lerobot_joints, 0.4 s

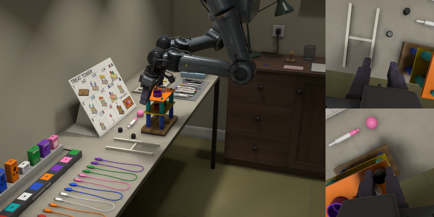R joints 15 11 -67 101 54 -101 27, 357 -11 202, 16 -5 -99, -25 -97 0, 21. L joints -28 0 -1 126 7 -83 -5, 328 250 209, 27 0 -96, 1 -100 0, 30. Torso joints 638. Base. Camera -352 2002 926, 30 -88 -37, -95 -32 0
{"right_j1.pos": 15.0, "right_j2.pos": 10.7, "right_j3.pos": -67.0, "right_j4.pos": 101.4, "right_j5.pos": 54.4, "right_j6.pos": -100.7, "right_j7.pos": 27.4, "right_grip.pos": 22, "left_j1.pos": -27.8, "left_j2.pos": 0.2, "left_j3.pos": -1.0, "left_j4.pos": 126.5, "left_j5.pos": 6.7, "left_j6.pos": -82.6, "left_j7.pos": -5.0, "left_grip.pos": 32, "t1.pos": 637.7, "forward.pos": 0.0, "left.pos": 0.0, "turn_left.pos": 0.0}

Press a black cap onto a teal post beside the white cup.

{"right_j1.pos": 13.3, "right_j2.pos": 9.8, "right_j3.pos": -65.5, "right_j4.pos": 99.7, "right_j5.pos": 54.2, "right_j6.pos": -98.3, "right_j7.pos": 25.9, "right_grip.pos": 0, "left_j1.pos": -27.8, "left_j2.pos": 0.1, "left_j3.pos": -1.0, "left_j4.pos": 126.5, "left_j5.pos": 6.6, "left_j6.pos": -82.6, "left_j7.pos": -5.1, "left_grip.pos": 32, "t1.pos": 637.6, "forward.pos": 0.0, "left.pos": 0.0, "turn_left.pos": 0.0}
